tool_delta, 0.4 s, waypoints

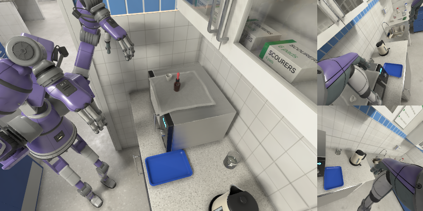R -218 401 329, 0 100 0, 86 0 -51, 96, tips 15 -12 123, 21 106 124, 4 106 125, -13 107 122. L -174 371 648, -1 100 -2, -87 0 49, 91, tips 15 6 124, 21 -99 125, 4 -100 125, -12 -101 122. Camera 1857, 0 73 68, 100 0 0

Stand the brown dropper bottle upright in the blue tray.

R501500500 L417466526502519483479t500482501i500511501m500508500r500506500
